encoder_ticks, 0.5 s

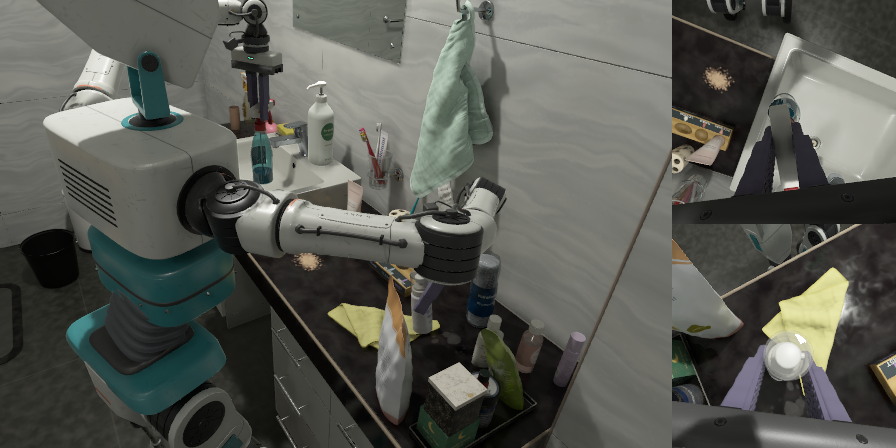R joints 103 71 -114 89 -68 92 -109, 375 -404 124, -30 23 -92, 81 57 -12, 41. L joints 135 30 -122 81 -52 91 -128, 488 199 354, -1 0 -100, -19 98 0, 21. Torso joints 381. Base. Camera -342 -742 778, 67 53 -52, 64 -77 3
3220,2860,749,3064,1279,3092,808,41,3586,2392,659,2975,1461,3089,588,21,381,0,0,2048

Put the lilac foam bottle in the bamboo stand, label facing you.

3267,2821,741,3140,1253,3022,1160,38,3587,2393,660,2976,1461,3089,588,17,381,0,0,2048
